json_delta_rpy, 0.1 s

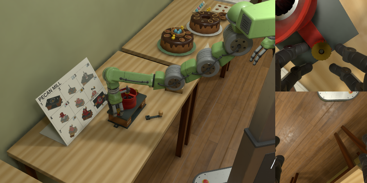R 342 -185 1082, 0 0 -100, 0 100 0, 126, tips 18 -74 147, 18 74 147, -18 74 147, -18 -74 147. L 277 701 915, 1 -5 -100, -98 -18 0, 41, tips 19 29 147, 18 -28 146, -18 -22 145, -18 22 145. Base. Camera -929 876 2078, 74 -18 -64, -23 -97 1

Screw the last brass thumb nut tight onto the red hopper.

{"left": {"position": {"x": -0.6, "y": 0.4, "z": -0.1}, "rotation": {"roll": 0.0, "pitch": 0.0, "yaw": 2.0}, "grip": 0.32}}
